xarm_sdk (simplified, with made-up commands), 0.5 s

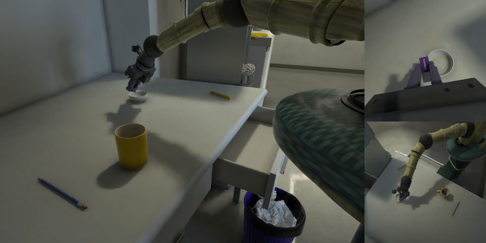R 801 272 825, 55 28 -78, 46 -89 0, 21. Camera -112 472 1124, 81 -38 -45, -43 -91 0
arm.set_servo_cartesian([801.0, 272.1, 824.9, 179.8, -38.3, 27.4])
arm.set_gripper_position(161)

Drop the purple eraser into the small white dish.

arm.set_servo_cartesian([833.0, 237.6, 811.1, 179.5, -38.6, 17.4])
arm.set_gripper_position(0)
